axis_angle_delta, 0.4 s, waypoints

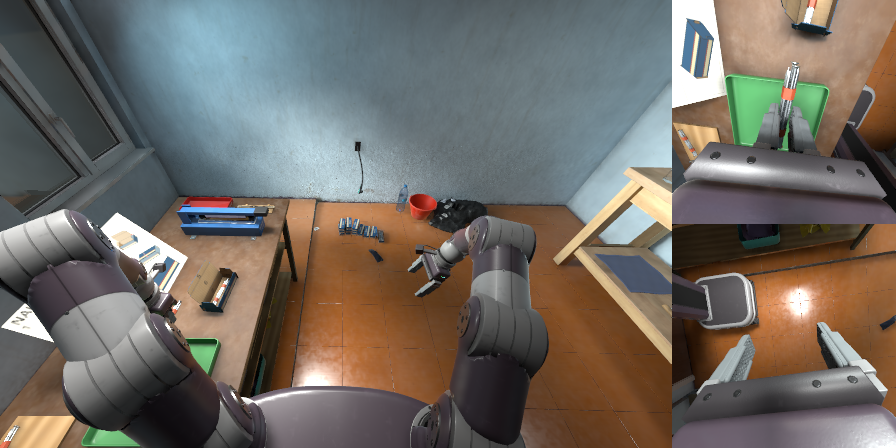R 506 -266 117, -2 42 -91, 100 6 0, 88. L 314 488 182, 1 9 -100, -6 -99 -9, 18. Base. Camera 25 3 846, 72 2 -69, 3 -100 0

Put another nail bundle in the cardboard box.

right position: 0.0 0.0 0.0; rotation: 0.99 0.15 0.02 0.1
left position: 14.6 -3.4 -6.4; rotation: -1.00 -0.02 0.06 3.5; gripper: 1.2
base: 0.0 0.0 0.0
